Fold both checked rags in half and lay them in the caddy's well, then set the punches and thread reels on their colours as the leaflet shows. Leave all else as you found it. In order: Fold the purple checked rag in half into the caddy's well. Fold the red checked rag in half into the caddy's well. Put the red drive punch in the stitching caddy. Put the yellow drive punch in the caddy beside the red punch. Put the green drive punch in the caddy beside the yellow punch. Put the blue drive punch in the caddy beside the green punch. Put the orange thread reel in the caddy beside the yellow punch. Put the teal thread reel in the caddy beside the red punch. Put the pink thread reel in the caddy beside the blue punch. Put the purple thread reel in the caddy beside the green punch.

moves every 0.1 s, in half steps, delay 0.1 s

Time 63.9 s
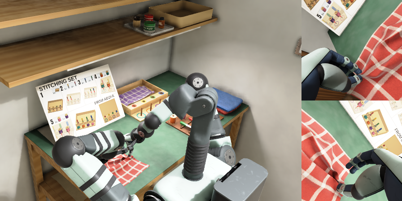C531 R492733519500600500429500570033t512517604i520562605m506562605r492534556e558640517 L462730486500600500572500430000t513466603i520456605m504458604r492464547e456648418

R501522497t500494500i500506500m500506500
R501528497t500494500
R502530499
R502524499
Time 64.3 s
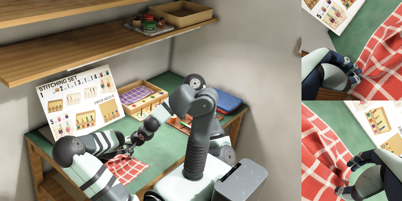C531 R492738519500600500429500570045t512511604i520568605m506568605r492534556e555641518 L462730486500600500572500430000t513466603i520456605m504458604r492464547e456648418

R502516499
hold
hold
hold
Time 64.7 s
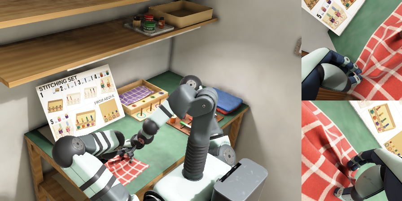C531 R492741519500600500429500570048t513509604i520569605m506569605r492534556e553643519 L462730486500600500572500430000t513466603i520456605m504458604r492464547e456648418

Rt500504500i500497500m500497500
Rt500506500i500495500m500495500
Ri500495500
Rt500505500i500495500m500495500
Rt500504500i500495500m500495500
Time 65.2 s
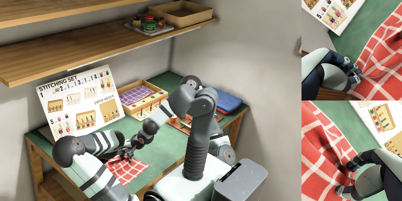C531 R492741519500600500429500570039t513514604i520565605m506566605r492534556e553643519 L462730486500600500572500430000t513466603i520456605m504458604r492464547e456648418

Rt500504500i500495500m500495500
Rt500504500i500495500m500495500
Rt500504500i500495500m500495500
Rt500504500i500495500m500495500
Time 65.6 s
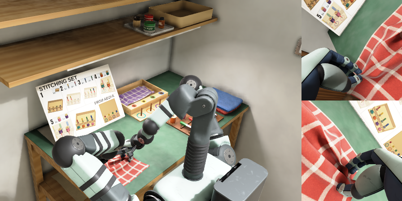C531 R492741519500600500429500570029t513518605i520559605m506560605r492534556e553643519 L462730486500600500572500430000t513466603i520456605m504458604r492464547e456648418

Rt500504500i500495500m500494500
Rt500504500i500495500m500494500
Rt500504500i500495500m500494500
Rt500505500i500495500m500494500
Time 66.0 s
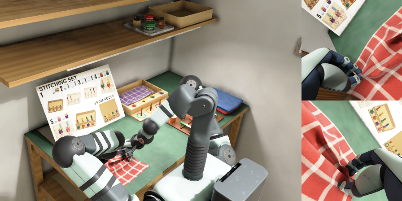C531 R492741519500600500429500570018t513523605i520553605m506554606r492534556e553643519 L462730486500600500572500430000t513466603i520456605m504458604r492464547e456648418

Rt500505500i500495500m500494500
Rt500505500i500495500m500494500
Rt500505500i500494500m500493499
Rt500506500i500494500m499493499
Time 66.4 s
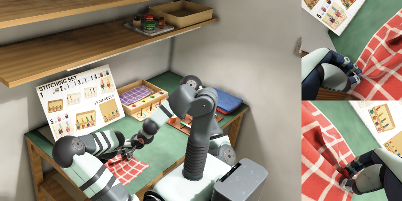C531 R492741519500600500429500570007t513527605i520548606m506547606r492534556e553643519 L462730486500600500572500430000t513466603i520456605m504458604r492464547e456648418

Rt500507500i500493499m499493499
Rt500508499i499493498m500494499
Rt500509497m500496498
Rt501516495i497493497m499493496r500500498
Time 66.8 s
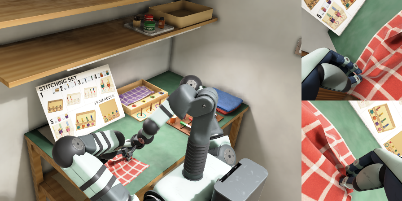C531 R492741519500600500429500570001t513528606i521542606m506542606r492534556e553643519 L463730486500600500572500430000t513466603i520456605m504458604r492464547e456648418

Rt501521493i497491496m498491495
Rr500500497
hold
R502498499i496492497r500500498
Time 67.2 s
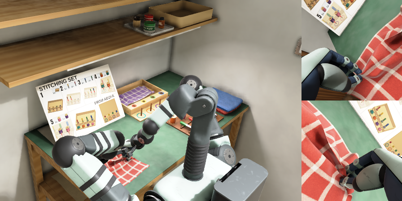C531 R492741519500600500429500570000t512529606i522541605m503542606r492534554e553643519 L462730486500600500572500430000t513466603i520456605m504458604r492464547e456648418

R502492499r500500498
R502482499r500500498
R504464500r500500498
R505452502r500500498
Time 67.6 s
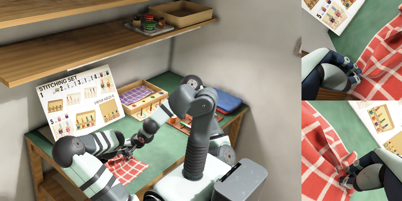C531 R492740519500600500429500570000t512528606i521541605m503541606r492534551e554642518 L462730486500600500572500430000t513466603i520456605m504458604r492464547e456648418

R507454502r500501498
R505466502r500501498
R503484501
Rr500501499
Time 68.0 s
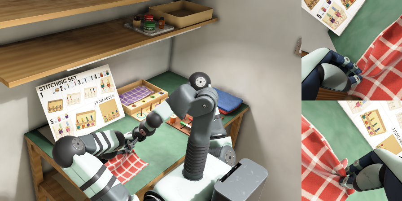C531 R493731520500600500429500570000t512528606i521541605m503541606r492535548e561638517 L463730486500600500572500430000t513466603i520456605m504458604r492464547e456648417

R502498499r500501499
hold
R502492499501500502500r500501499 L501492497501500502500
R500476500503500503500 L500476500503500503500
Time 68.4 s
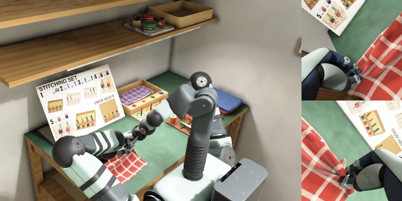C531 R493730520500600500429500570000t512528606i521541605m503541606r492536547e561638517 L462730486500600500572500430000t513466603i520456605m504458604r492464547e456648418

R499454503507500508500 L495454504507500508500
R496430506513500512500e534480487 L491430505511500513500
R493416509516500515500 L487416511516500515500
R487414516518500519500 L479412519518500519500
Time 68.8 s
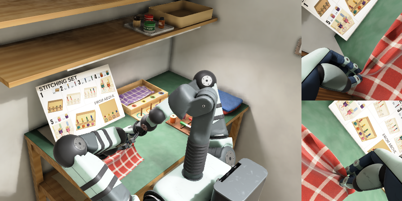C531 R492721521495600505429492570000t512528606i521541605m503541606r492537547e566635514 L461721487494600505571507430000t513466603i520456605m504458604r492464547e458644414

R481416522519500521500 L473416523519500521500
R478418526520500520500 L471420526520500520500e508488482
R479430523520500518500e514500503 L473430523520500518500e504494488
R485448516514500514500e506508517 L480448516515500516500
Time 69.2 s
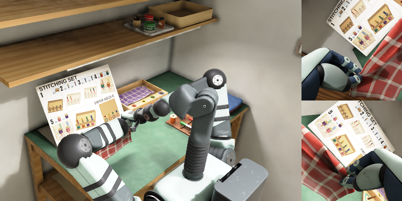C531 R488702526480596519432472567000t512529606i521541605m503541606r492537547e573631510 L455702492480596519569528433000t513466603i520456605m504458604r492464547e462639408

R492470512510500509500 L489468511508500510500
R498486505 L497486503
L500496500
hold
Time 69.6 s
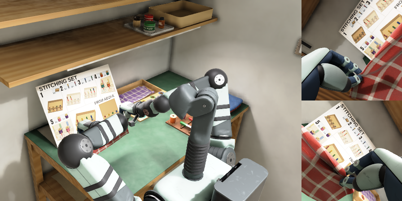C531 R485695529473593527434462565000t512529606i521541605m503541606r492537547e574631512 L452694495473593526566537435000t513466603i520456605m504458604r492464547e463638407

hold
hold
hold
hold
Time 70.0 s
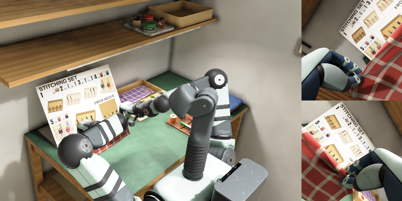C531 R485695529473593527434462565000t512529606i521541605m503541606r492537547e574631512 L451694496473593526566537435000t513466603i520456605m504458604r492464547e463638407

R502500499
hold
hold
L501498497
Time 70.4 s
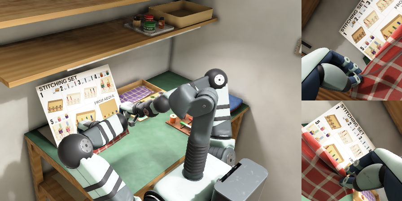C531 R485695529473593527434462565000t512529606i521541605m503541606r492537547e574631512 L451694495473593526566537435000t513466603i520456605m504458604r492464547e463638407

hold
hold
hold
hold
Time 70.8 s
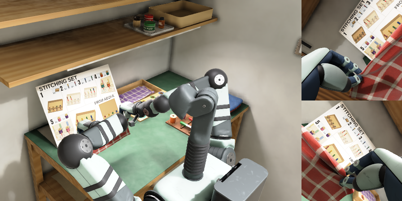C531 R485695529473593527434462565000t512529606i521541605m503541606r492537547e574631512 L451694495473593526566537435000t513466603i520456605m504458604r492464547e463638407

hold
hold
hold
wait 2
B500499500
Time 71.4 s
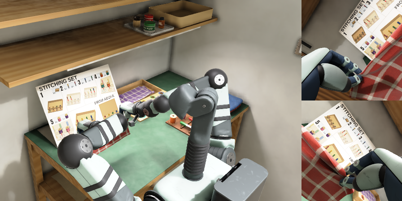C531 R485695529473593527434462565000t512529606i521541605m503541606r492537547e574631512 L451694495473593526566537435000t513466603i520456605m504458604r492464547e463638407

B501494499
B504486498
R505500502 B506477498
B508468497
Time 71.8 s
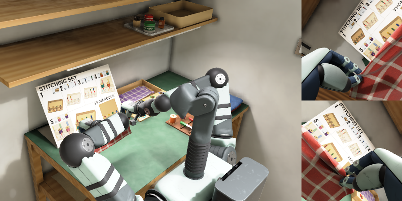C531 R487695532474593527434462565000t512529606i521541605m503541606r492537547e576631514 L453694498474593526566537435000t513466603i520456605m504458604r492464547e464638410

B510460496
B512453495
B513447494
B514442493
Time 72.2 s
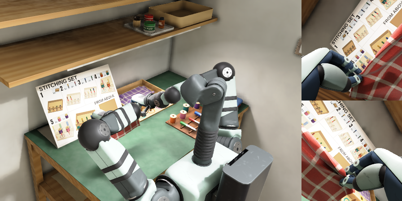C531 R498695550474593527435462566000t512529606i521541605m503541606r492537547e585631529 L464694517474593526565537434000t513466603i520456605m504458604r492464547e473638426

B515438493
B516435493
B516433493
B516433492
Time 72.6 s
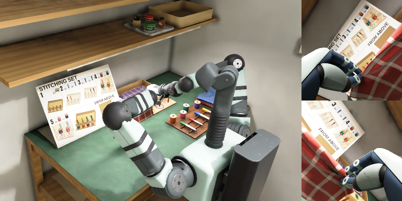C531 R515695576475593528436462567000t512529606i521541605m503541606r492537547e601631552 L480694544474593527564537433000t513466603i520456605m504458604r492464547e486638452

B516433492
B516436493
B515440494
B514444494
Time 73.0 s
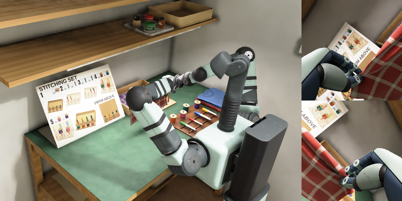C531 R533695603475593528438462569000t512529606i521541605m503541606r492537547e619631577 L498694571475593527562537431000t513466603i520456605m504458604r492464547e502638479

B513449494
B511456495
B509463496
B507471497
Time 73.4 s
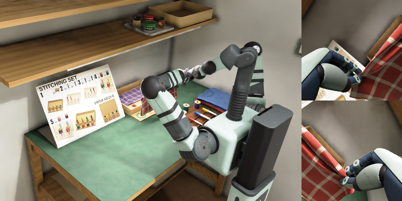C531 R547695623475593528439462570000t512529606i521541605m503541606r492537547e633631596 L511694592475593528561537430000t513466603i520456605m504458604r492464547e514638501

B505479498
B503488499
hold
hold
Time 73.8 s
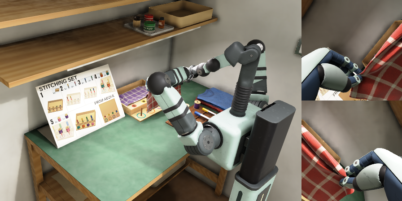C531 R552695630476593529439462570000t512529606i521541605m503541606r492537547e639631604 L516694599475593528561537430000t513466603i520456605m504458604r492464547e520638509

hold
hold
hold
hold
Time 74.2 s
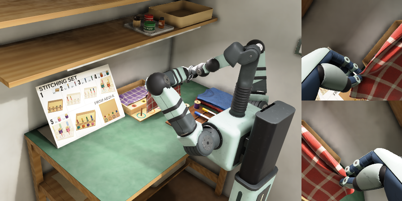C531 R552695629476593529439462570000t512529606i521541605m503541606r492537547e639631604 L516694598476593528561537430000t513466603i520456605m504458604r492464547e520638509

hold
hold
hold
hold
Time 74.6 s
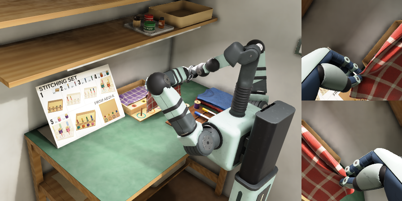C531 R552695629476593529439462570000t512529606i521541605m503541606r492537547e639631604 L516694598476593528561537430000t513466603i520456605m504458604r492464547e520638510

hold
hold
R488498517 L489500514
R471500536503498501500 L472500534501498502500
R451502559504496503500 L455502555504496503500
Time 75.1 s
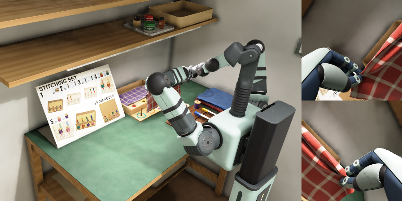C531 R551695631476593529439462570000t512529606i521541605m503541606r492537547e639632605 L515694599476593528561537430000t513466603i520456605m504458604r492464547e520638510

R439500576504494505500 L442500570504496505500
R433500583504494505500 L438500574504496505500
R432498581504494505500 L438500574505494506500
R433496578505494506500 L439498571507494505500
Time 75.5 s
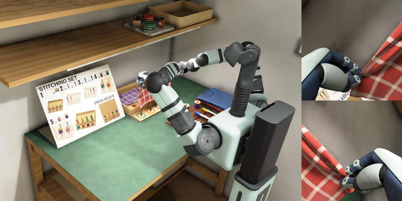C531 R538695646473591530438459567000t512529606i521541605m503541606r492537547e631637612 L503695614473592529562540433000t513466603i520456605m504458604r492464547e519643519

R434498580505494506500 L439498571506496504500e499538558
R432500581505494506500 L437500572504496505500e501542562
R432504579505496506500 L437506572505496506500
R432506575505496506500 L436510570507498505500
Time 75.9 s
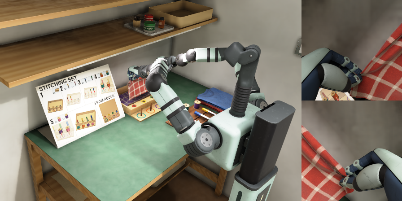C531 R523696664469590532436456563000t512529606i521541605m503541606r492537547e620646617 L489695630469590531564544437000t513466603i520456605m504458604r492464547e519650532

R434510571505498506500 L434512567507498505500
R438514565505498506500 L438516561505498506500
R442520559507498505500 L441520557505498506500
R456524543504500505500 L456524543504500505500
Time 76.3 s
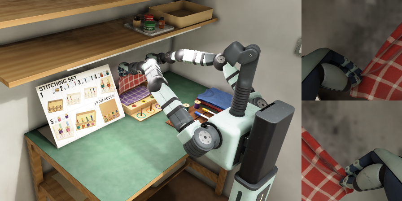C531 R508699680465587533437451561000t512529606i521541605m503541606r492537547e605659618 L475698646465587534563549440000t513466603i520456605m504458604r492464547e523661546

R473526526 L472528525
R484528517500500500500 L480528514500500500500
R496538502496500495500 L496536502496500495500
R511552486491500491500 L514552487491500491500
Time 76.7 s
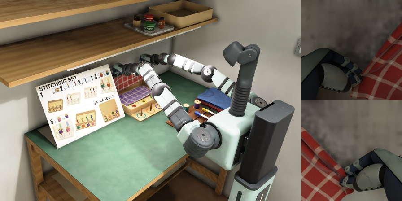C531 R500705688464587534437450560000t512529606i521541605m503541606r492537547e591677615 L467704654464587534563550440000t513466603i520456605m504458604r492464547e529676558

R527552474490500489500 L526554472489500487500
R538546464490500489500e538452519 L537548462489500487500
R543542460488500488500e533458513 L542542458489500487500e475468472
R543544460488500488500 L540542459489500487500
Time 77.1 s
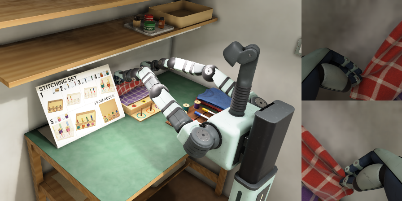C531 R504716684471591528434459563000t512529606i521541605m503541606r492537547e596672617 L472716649471592528566540437000t513466603i520456605m504458604r492464547e524673554

R539546461488500488500 L536544460488500488500
R536548465488500488500 L536548463488500488500
R534544468489500487500 L535546466490500489500
R534546468490500489500 L531546467490500489500
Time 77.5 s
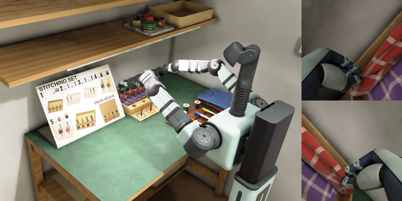C531 R513727675479596520431471566000t512529606i521541605m503541606r492537547e602666620 L480726641479596520569529434000t513466603i520456605m504458604r492464547e520668548

R527538474492500493500 L527538474491500491500
R520530482495500494500 L521530479493500495500
R513518489496500495500 L514518487496500495500
R507506492
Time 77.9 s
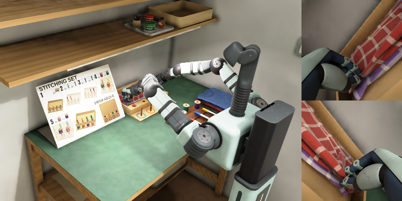C531 R519735670485598514429479568000t512529606i521541605m503541606r492537547e605665621 L486735635485598514571520432000t513466603i520456605m504458604r492464547e518668546

R503498496
hold
hold
Rt502520493
Rt502515495i498496498m502495497r500499502 Lt500494498i499503498m501502499r500501502
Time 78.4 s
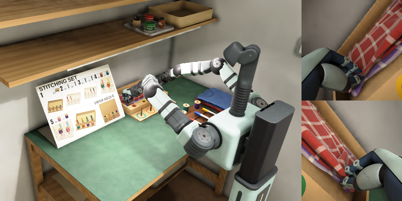C531 R519736669486598513429481568000t512529606i521541605m503541606r492537547e605665621 L486736635487598513571519432000t513466603i520456605m504458604r492464547e518669546

Rt501508497i499503500m502501498r500499504 Lt500499500i500500499m501498500r500501504
Rt501504498i500506500m501505499r500498507 Lt499502501i500497500m501496501r500500506
Ri500508500m501505499r500499506 Lm500496501r500500506
Ri500507499m501504500r500499504 Lt499502501m500497501r500501504
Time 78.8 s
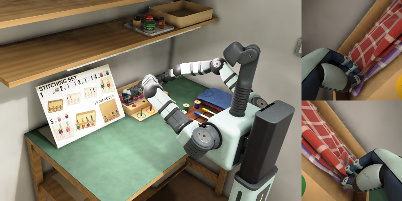C531 R519736669486598513429481568002t513530605i520544606m505545605r492535552e605665621 L486736635486598513571519432000t513467604i520454605m505455605r492465552e518669546

Ri500505499m501503500r500499503 Lt500503500i500497500m500496500r500501503
R501496497t500498500i500503500m500503500 L501496497t500503500
Rt500497500m500503500r500500501 Lt500502500m500498500
R501494497t500495500i500502500m500504500 L501496497t500504500i500496500m500497500
